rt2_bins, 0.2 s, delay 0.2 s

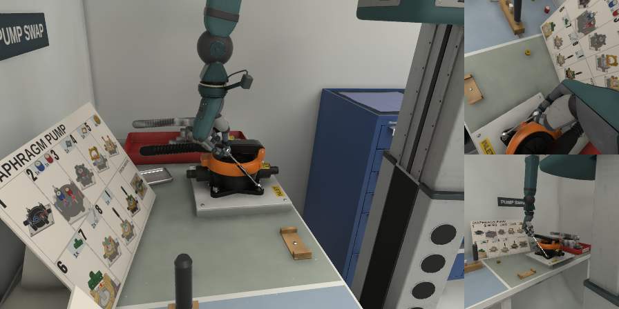R 446 72 177, -50 -29 -81, 71 39 -58, 0, tips 12 41 123, 18 49 124, 7 45 62. Base. Camera 455 800 478, -3 -92 -39, -100 2 4

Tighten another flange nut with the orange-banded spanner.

0 126 131 126 128 130 147 254 128 128 128 128 128 128 128 128 128 128 128 128
